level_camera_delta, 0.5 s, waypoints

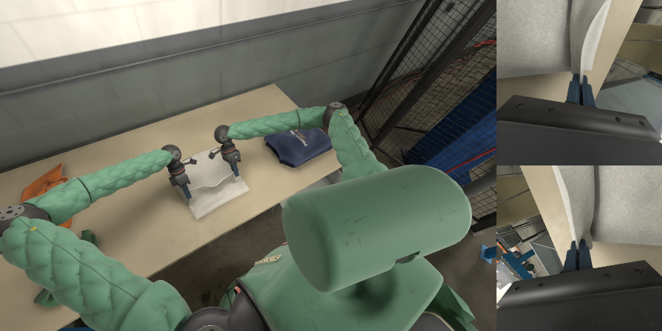R 25 951 602, 32 82 -47, -46 57 68, 3. L -189 951 473, 32 82 -47, 46 -57 -68, 3. Base. Camera 1828, 7 82 57, 100 -9 0

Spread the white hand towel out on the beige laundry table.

R482534526473500483498 L482534526473500482497 B500500500
